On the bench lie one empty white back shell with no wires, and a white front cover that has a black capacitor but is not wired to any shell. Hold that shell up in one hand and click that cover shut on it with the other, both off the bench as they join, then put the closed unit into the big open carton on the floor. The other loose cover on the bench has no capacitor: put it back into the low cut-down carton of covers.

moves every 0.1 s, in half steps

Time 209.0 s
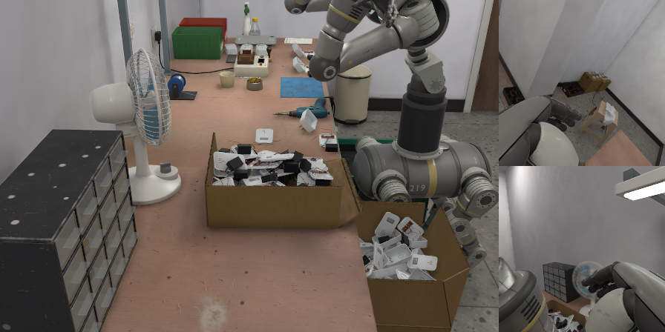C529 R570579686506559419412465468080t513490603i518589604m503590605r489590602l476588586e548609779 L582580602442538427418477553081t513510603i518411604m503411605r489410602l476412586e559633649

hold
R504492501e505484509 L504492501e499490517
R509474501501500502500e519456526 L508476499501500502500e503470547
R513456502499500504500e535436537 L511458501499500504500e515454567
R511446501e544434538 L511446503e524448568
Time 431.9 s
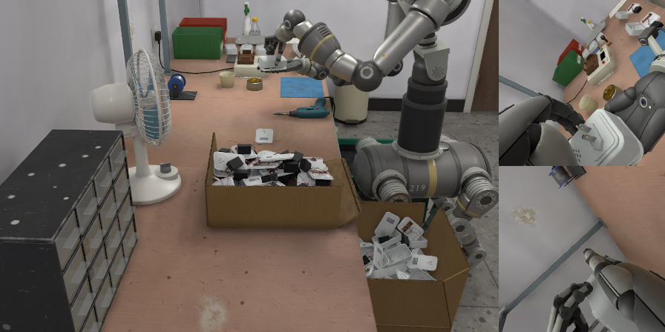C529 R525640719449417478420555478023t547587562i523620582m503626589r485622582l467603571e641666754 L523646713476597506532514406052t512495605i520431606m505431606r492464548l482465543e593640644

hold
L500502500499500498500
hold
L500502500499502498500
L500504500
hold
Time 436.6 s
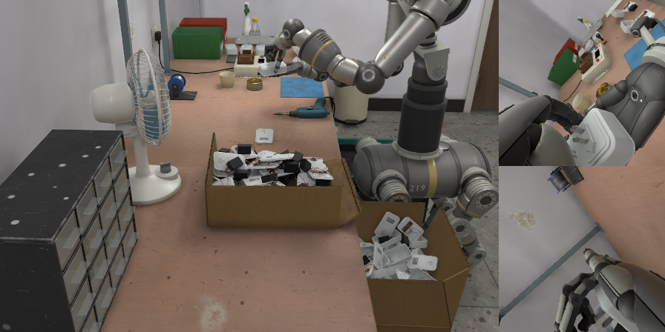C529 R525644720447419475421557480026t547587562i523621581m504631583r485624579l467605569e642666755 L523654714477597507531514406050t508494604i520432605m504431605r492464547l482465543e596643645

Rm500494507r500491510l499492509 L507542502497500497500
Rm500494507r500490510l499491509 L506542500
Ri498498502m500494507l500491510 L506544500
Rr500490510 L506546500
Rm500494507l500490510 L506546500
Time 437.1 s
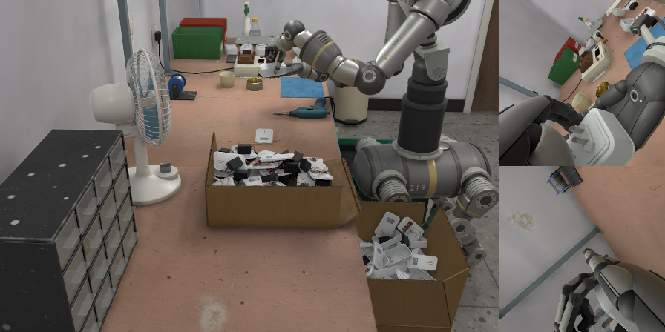C529 R525645720447419475421558481025t547587562i523620582m504630584r486623580l466605570e642666755 L523655715476597506532514406050t507494604i520432605m504431605r492464547l482465543e596643645

Rr499490510
Rr499490511
Rm500495506l499490510
Ri498499501r500489511l499490509
Rr499491509 L500502500500500500500t507462491i499518497m501519495
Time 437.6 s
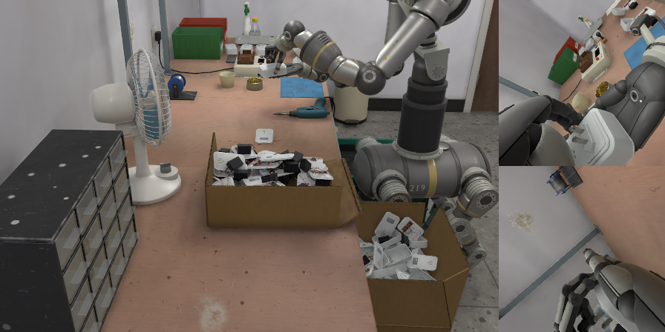C529 R525645720447419475421558481024t547587562i523619582m504629585r485622582l466604571e642666755 L523655715476597506532514406050t508494604i520432605m504431605r492464547l482465543e596644645

Rm500493507r499490509 L502510499499500498500t507468494i499515498m501516497
Ri498501500r500491508l500491508 L505532496498502494500t506472496i499512499m500514498
Rl500491508 L505530496t506475497i499511499m500512498
Ri500501499r500492507 L503514497498502494500t505477498i499510499m500511498
Ri501501499m500496503r500493507 L503504497t505479498i500509499
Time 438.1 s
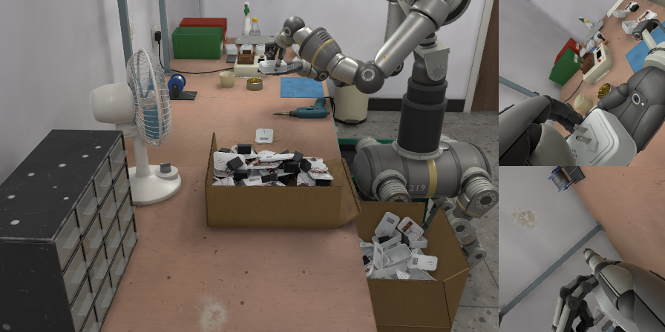C529 R525642719448418476420556480023t547587562i521620583m504626589r485619585l466601573e642666755 L523651714477597506532514406051t508495604i519432605m505431605r492464547l482465543e595642645

Ri502502498m500498502l500492507 L503500495t505480499m500510499
Ri501501498m500498501r500495504l500493506 L501494496t505481499i500508500
Ri501502498m500501499r500495504l500494505 L499490498
Rm500504496l500496504 L501488497t503482499m500509499
Ri500501498 L501488497i499508499
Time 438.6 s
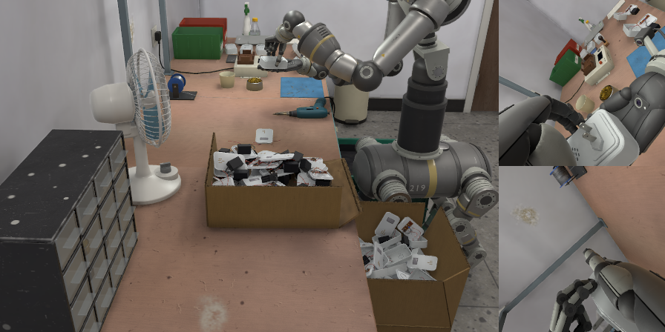C529 R525640719450417477419555478024t547587562i522621581m504627588r485614589l466598577e641666754 L523647713478597506532513406051t510495604i520431606m505431605r492464547l482465543e593640644

Ri500501498m500503497r501499501 L499484498t502483499
Rr501501499l501500500 L499482498
Ri500501499r500506495 L502480499t501483499
Ri500502498r500507494l501505495 L501480497
Ri500501498r500506494l500506494
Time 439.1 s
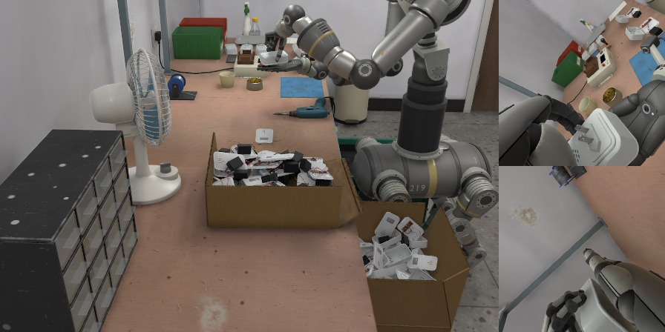C529 R525640719449417478419555478025t547587562i522621582m504629586r485620584l467600575e641666754 L523642713478597506532513406051t510495604i520431605m505431605r492464547l482465543e591638644

Ri500502498 L500496500
hold
Ri500501498
Ri500501498
L503500491500498500500t500483499i500507499
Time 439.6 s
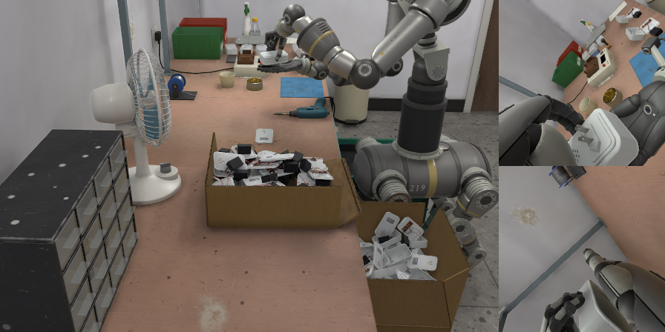C529 R525640719449417478419555478024t547587562i522620583m504629586r485622582l467603572e641666754 L524642713478597506532513406051t510495604i520431605m505431605r492464547l482465543e591638644

Ri500501499 L510498478498494501500
Ri501502498 L517498461498492501500
L522498449500490500500
Ri500502498 L529500434500486500500
L538502423498482501500
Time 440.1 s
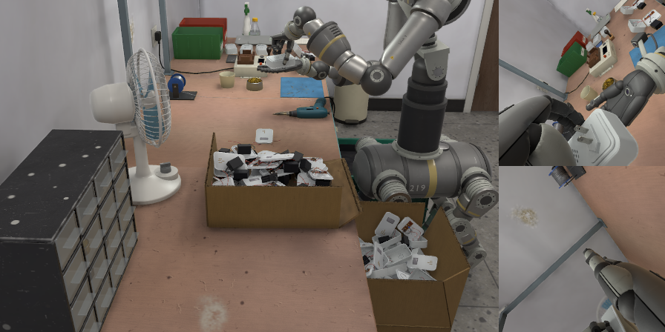C529 R525640719449417478420555478025t547587562i522621581m504629586r485622582l467603572e641666754 L530642699477597502542512410051t509495604i520432605m505431605r492464547l482465543e598640635

R501500502497500499500i500501499 L545506418498480501500
R502500506495498497500 L549514417500480500500
R504500511490498495500 L552522420500480500500e582512442
R507500517486496494500 L555526424498480501500e590510446
R509500520483494493500e508504525 L558530425498478501500
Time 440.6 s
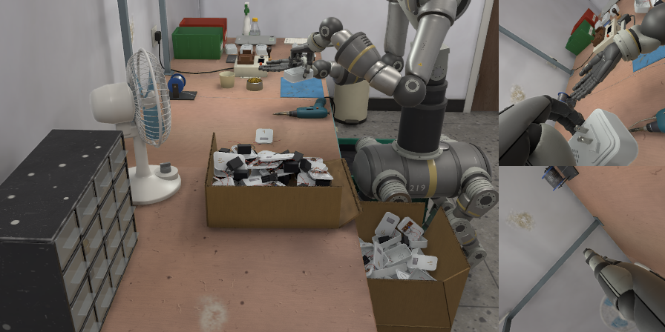C529 R526640722446417484422556471025t547587562i523622580m504629586r485622582l467603572e642666756 L544647676476597497559512420051t509495604i520432605m505431605r492464547l482465543e619643618

R507500523480494490500e507502529 L558532425498478501500
R507500523478494490500e510502524 L558532425498480501500
R510500524479494492500e513502515 L560532424498480501500
R508502525478494490500 L560534426500480500500
R508498525478494490500 L558532427500478500500
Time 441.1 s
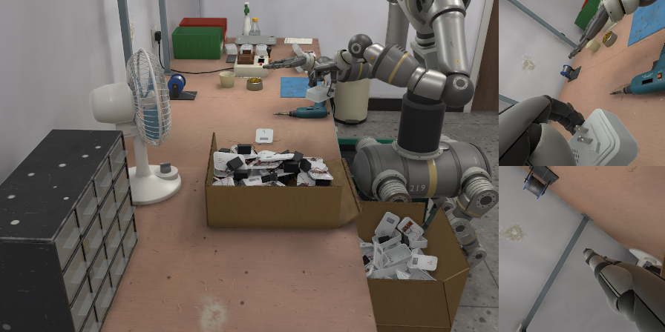C529 R527641729439421497430555455025t547587562i523622580m504629586r485622582l467603572e645667762 L561656655477597492573512433051t509495604i520432605m505431605r492464547l482465543e649638605

R510500524478494490500 L558532425498478501500e609476493
R508500525479494492500 L560534424498480501500e609482507
R508500525479494492500 L560536426497480499500
R508500525480494490500 L561536428497478499500
R510498524480494490500 L562538430498478501500
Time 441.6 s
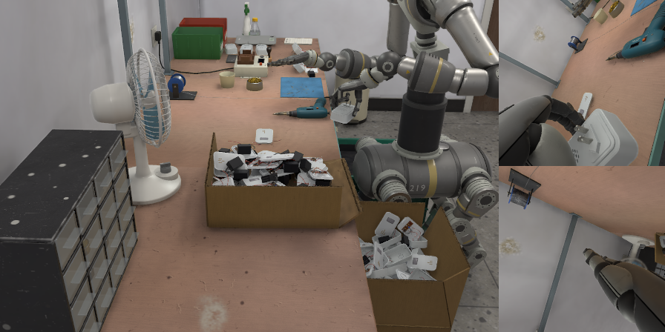C529 R530641737432427509438550440025t547587562i523622580m504629586r485622582l467603572e649667767 L578666634478597486585512449051t509495604i520432605m505431605r492464547l482465543e679632607

R510498524479494492500 L565542435498478501500t500483499m500509498
R507500523479496492500 L565546439498478501500
R507500523478496490500 L566548443498478501500
R508498525478494490500 L569550446498478501500
R509498527480494490500 L569552453498478501500
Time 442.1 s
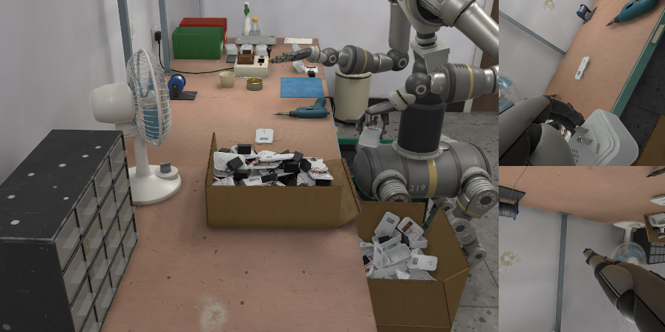C529 R532641744425437520446542427025t547587562i523622580m504629586r485622582l467603572e652666772 L596679618481596481594512468051t508495604i520432605m506431605r492464547l482465543e701627620

R508498525480494490500 L568556455498478501500
R510498524479494492500 L567558453498478501500
R508498525479494492500 L562562459498478501500
R508500525479494492500 L554568466500478500500
R508500525478494490500 L544576473500480500500
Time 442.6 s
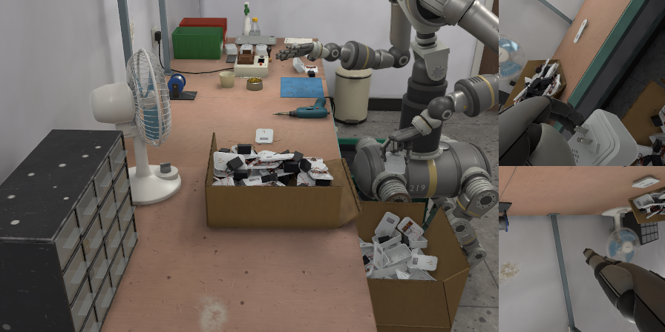C529 R534641751419448527454530417025t547587562i523622580m504629586r485622582l467603572e655665779 L614697607485596477599513489051t508495604i520432605m506431605r492464547l482465543e711626632

R508498525480494490500 L536584482498480501500
R508498525480494492500 L528590489498480501500
R508500525479494492500 L523594493498482501500t502483499i499506500
R507498521480494492500 L520594496498482501500
R506498519485496492500 L518590496500482500500
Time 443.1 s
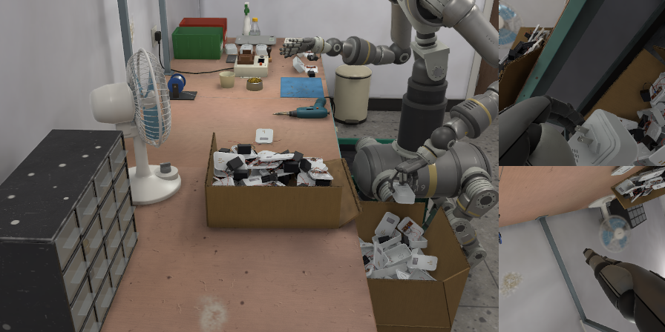C529 R536641757413461530461517410025t547587562i523622580m504629586r485622582l467603572e657664786 L621722604489596473599514507051t509495604i520432605m506431605r492464547l482465543e707637642

R505498515488498495500 L514576498500486500500
R502500508493498498500 L511560496497488499500
R501500504 L510542497499492498500
L506526500500494500500
R500500500500500500500 L504514499
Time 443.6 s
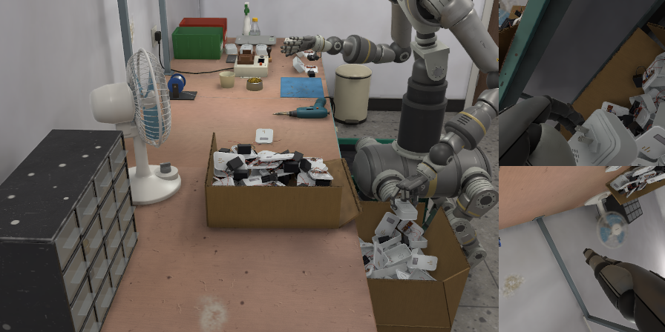C529 R536641759412464531462513408025t547587562i523622580m504629586r485622582l467603572e658663788 L624736604491596472598513515051t509495604i520432605m506431605r492464547l482465543e701645646

hold
hold
hold
R500508500 L502504499
R500524500499500498500e501512502 L506518500499500498500e496506495
R500542500499500496500e501528504 L506534500501500496500e491516490
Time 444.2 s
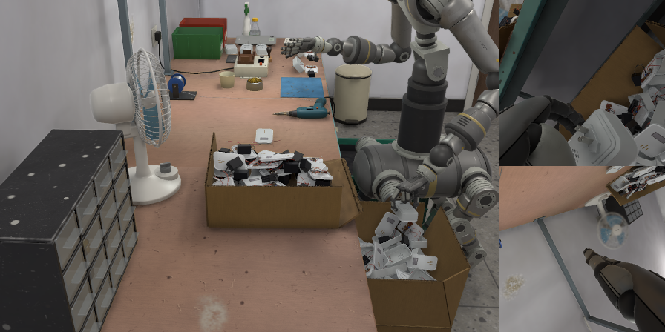C529 R536643759412465531462513408025t547587562i523622580m504629586r485622582l467603572e658664788 L625738603492595471598513515051t509495604i520432605m506431605r492464547l482465543e701645646

R497554499e499536504 L504546501t503483499e485522486
R496556499500500500500e501534502 L502550499e481524485
R500546500e500532500 L502546499e480524490
R503538501e502532499 L498540501e481524493
R500536500e501532497 L496540501e480526496
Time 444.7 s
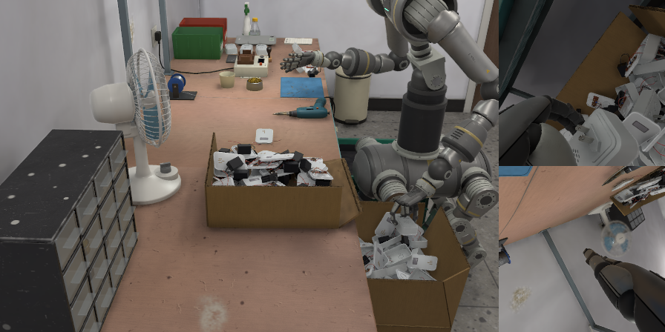C529 R536658759411467531463514408025t547587562i523622580m504629586r485622582l467603572e659673789 L626751604494596472598511515051t510495604i520431605m506431605r492464547l482465543e696652643

R500526500501500502500e501530497 L492534501499500503500e480524498
R502510499501500504500e499526498 L491520499499500504500t500483499e487518498
R502496499e499514498 L491506499e494508500
R500494500499500503500 L494498500e500500500
hold
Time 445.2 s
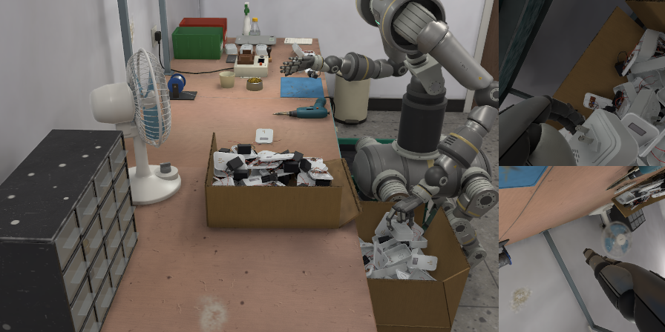C529 R536660759412464531462513408025t547587562i523622580m504629586r485622582l467603572e658678789 L623755603491595471598513515051t509495604i520431605m506431605r492464547l482465543e693656642

L504502501500500500500
hold
L503504497
L506510494502496499500
L509518489506490500500
